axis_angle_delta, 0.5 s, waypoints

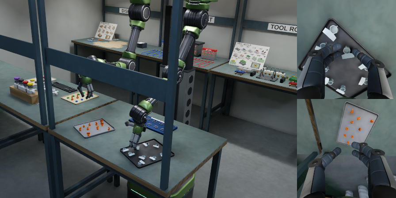R 564 -260 1048, 0 0 -100, -10 100 0, 26, tips 0 -22 145, 12 21 147, -12 21 147. L 570 161 856, 13 -13 -98, -95 -30 -8, 26, tips 0 22 146, 12 -21 147, -12 -21 147. Base. Camera 1707 1076 1727, -75 -55 -37, -60 80 4

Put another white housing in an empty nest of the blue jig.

right position: 0.0 0.0 0.1; gripper: 2.6; thumb: 0.0 0.0 0.0; index: 0.0 0.0 0.0; middle: 0.0 0.0 0.0
left position: 0.0 -0.2 -1.4; gripper: 2.6; thumb: 0.0 0.0 0.0; index: 0.0 0.0 0.0; middle: 0.0 0.0 0.0
base: 0.0 0.0 0.0
